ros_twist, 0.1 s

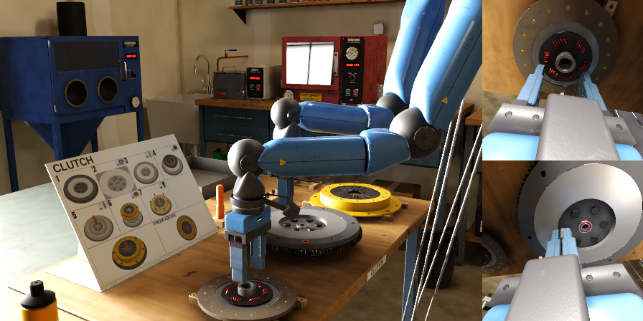R 452 -31 945, 0 -1 -100, -49 -87 0, 7. L 532 265 901, 0 0 -100, -49 -87 0, 58. Base. Camera 488 1207 1343, 6 -97 -23, -100 -6 -1

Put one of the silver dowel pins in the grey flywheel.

right_twist: {linear: {x: -0.102, y: 0.219, z: -0.007}, angular: {x: 0.00, y: 0.00, z: 0.00}}
right_gripper: {position: 0.000}
left_twist: {linear: {x: 0.000, y: 0.000, z: 0.000}, angular: {x: 0.00, y: 0.00, z: 0.00}}
left_gripper: {position: 0.058}
cmd_vel: {linear: {x: 0.000, y: 0.000}, angular: {z: 0.00}}
